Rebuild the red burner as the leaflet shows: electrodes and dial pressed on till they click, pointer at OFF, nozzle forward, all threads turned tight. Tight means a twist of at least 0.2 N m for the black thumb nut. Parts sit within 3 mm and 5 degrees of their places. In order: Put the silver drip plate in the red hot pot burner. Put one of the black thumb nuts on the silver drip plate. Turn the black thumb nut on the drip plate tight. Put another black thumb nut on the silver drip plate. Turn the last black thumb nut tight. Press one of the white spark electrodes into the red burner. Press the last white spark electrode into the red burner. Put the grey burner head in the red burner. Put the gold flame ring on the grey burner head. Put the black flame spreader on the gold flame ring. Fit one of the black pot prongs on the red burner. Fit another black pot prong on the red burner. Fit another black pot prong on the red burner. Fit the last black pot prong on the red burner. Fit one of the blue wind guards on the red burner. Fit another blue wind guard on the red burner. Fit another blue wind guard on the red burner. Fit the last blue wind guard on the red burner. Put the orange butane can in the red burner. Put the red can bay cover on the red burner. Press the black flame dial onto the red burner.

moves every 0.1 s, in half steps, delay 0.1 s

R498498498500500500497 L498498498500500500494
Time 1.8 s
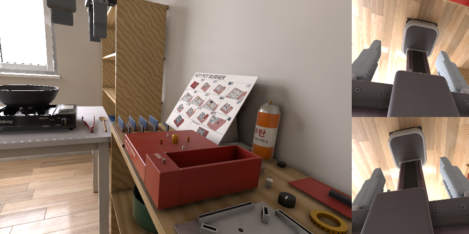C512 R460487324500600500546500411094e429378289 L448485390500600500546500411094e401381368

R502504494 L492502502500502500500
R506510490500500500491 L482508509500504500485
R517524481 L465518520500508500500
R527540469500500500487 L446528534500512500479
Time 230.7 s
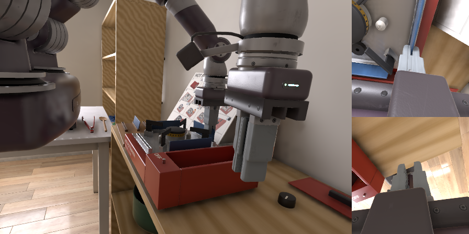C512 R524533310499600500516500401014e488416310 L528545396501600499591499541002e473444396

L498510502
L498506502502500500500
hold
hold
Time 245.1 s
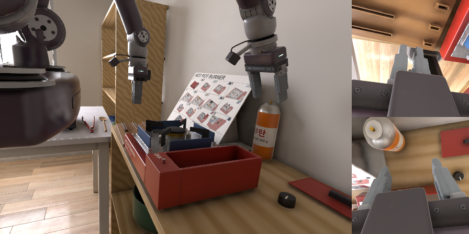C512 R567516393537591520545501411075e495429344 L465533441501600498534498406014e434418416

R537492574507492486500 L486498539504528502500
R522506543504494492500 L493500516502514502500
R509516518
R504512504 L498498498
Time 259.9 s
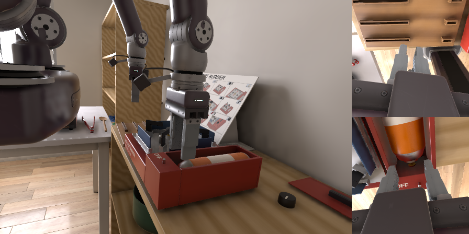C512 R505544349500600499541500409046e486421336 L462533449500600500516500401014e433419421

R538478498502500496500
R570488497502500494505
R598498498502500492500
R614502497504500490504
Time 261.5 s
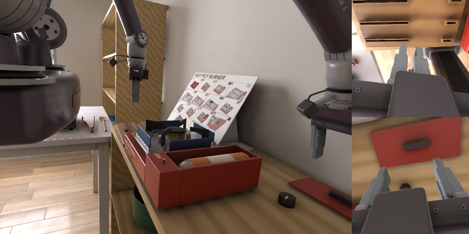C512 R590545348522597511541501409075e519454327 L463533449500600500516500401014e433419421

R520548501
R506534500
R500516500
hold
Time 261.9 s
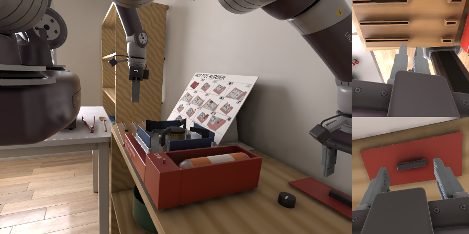C512 R596556348524597511541501409075e523467327 L463533449500600500516500401014e433419421

R496500500500500498500
hold
hold
R498510498
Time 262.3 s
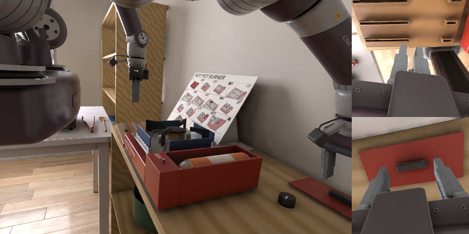C512 R596556348525596511541500409075e523467327 L463533449500600500516500401014e433419421

R498524498
R498534498
R498534500
R498524500
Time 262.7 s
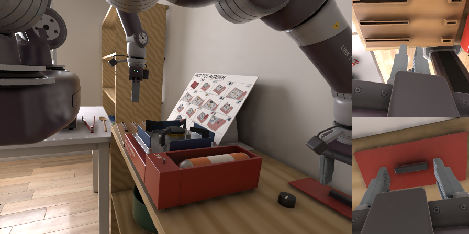C512 R596561348525596511541500409075e523471328 L463533449500600500516500401014e433419421

R498512500500500500460
R498504500500500500460
R498500500500500498460
R498498498500500498490
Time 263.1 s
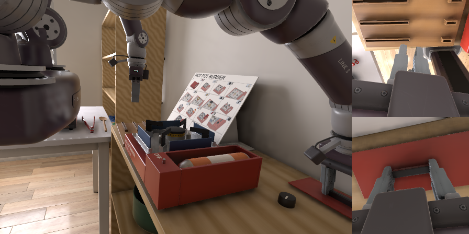C512 R596565348524596511541500409059e523475328 L463533449500600500516500401014e433419421

R498496498500500500490
R498484500500500500490
R498468500
R494440500
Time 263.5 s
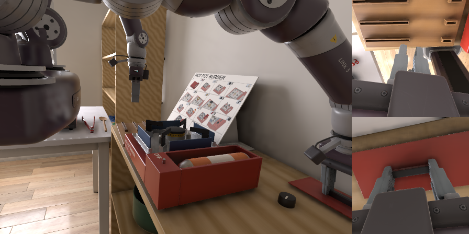C512 R596564348525596512541500409059e523474328 L463533449500600500516500401014e433419421

R486418499500498500500
R464412502498494502500
R440418507498490502500
R409442510498484504500
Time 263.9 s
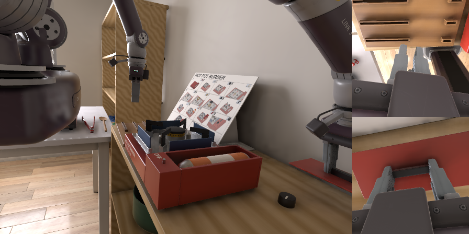C512 R593549348525596512543500410059e520458327 L463533448500600500516500401014e433419421

R387466513496474506500
R381478515496462506500
R387482513496452506500
R399486511496448506500
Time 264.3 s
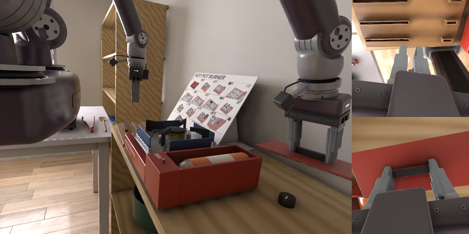C512 R571540351521597514560498420059e509438328 L462533449500600500516500401014e433419421

R411488510498448506500
R422490508500446504500
R428490509500444504500
R434490509502444504500
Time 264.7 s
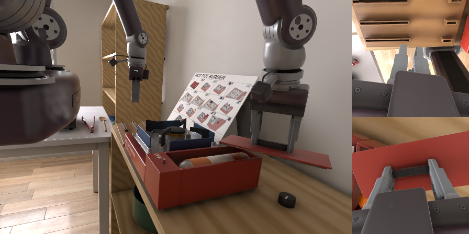C512 R551538353512598518586499449059e501429328 L463533449500600500516500401014e433419421

R438490507502446502500
R442490507504446500500
R444490507504444500500
R446490506504444502500
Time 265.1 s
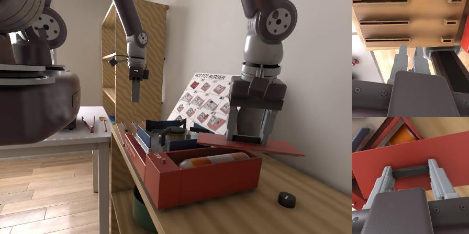C512 R538536355502597523599500488059e496425327 L463533449500600500516500401014e433419421

R448492506506446502500
R450500506506450502500
R456510504504456500500
R472520501502472500500
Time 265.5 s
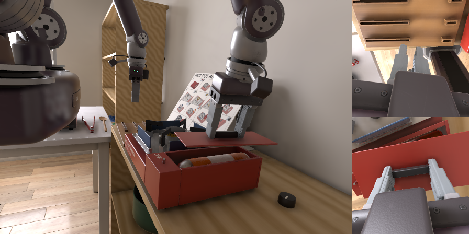C512 R527535357492596525596501529059e493424327 L463533449500600500516500401014e433419421

R490524500
R496516498
R498504498
hold
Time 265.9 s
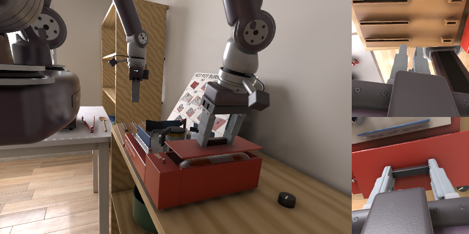C512 R523540357488596525591501541059e494426329 L463533449500600500516500401014e433419421

hold
R498504500
R498510500
R498512498
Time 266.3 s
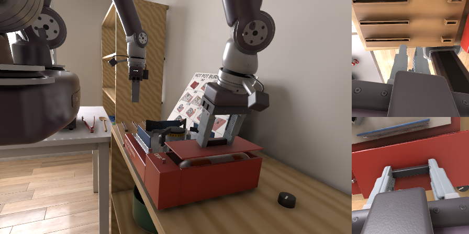C512 R523540357488596525591501541059e495427329 L462533449500600500516500401014e433419421

R498512498498500498500
R498510500
R498508500
R498508498
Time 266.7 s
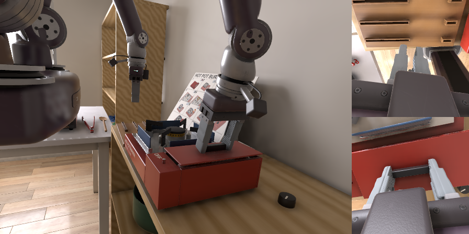C512 R523543357489597524591501541059e496428330 L463533449500600500516500401014e433419421

R498506498
hold
hold
R500500500500498500512
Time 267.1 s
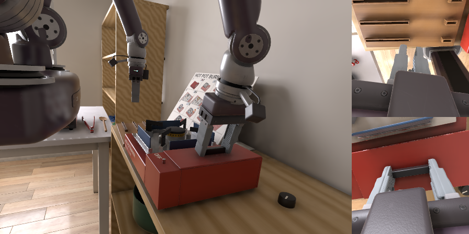C512 R523545357489596524591501541059e497430330 L463533449500600500516500401014e433419421

hold
R498498498
hold
R498496498
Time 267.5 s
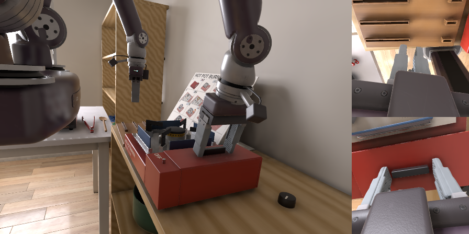C512 R523545357488596524591501542071e497430330 L463533449500600500516500401014e433419421

R498488498
R502476498500500500497
R516468495498496498500
R535468490494490496494
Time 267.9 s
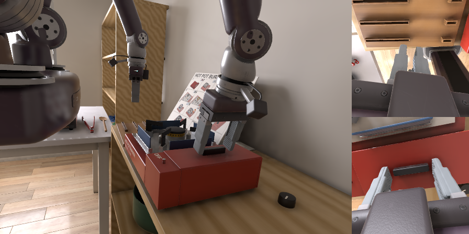C512 R523543357489596524591501541068e496428329 L463533449500600500516500401014e433419421

R567488483490482492500
R591510476484476489494
R605520471482472489500
R607524471483472487494
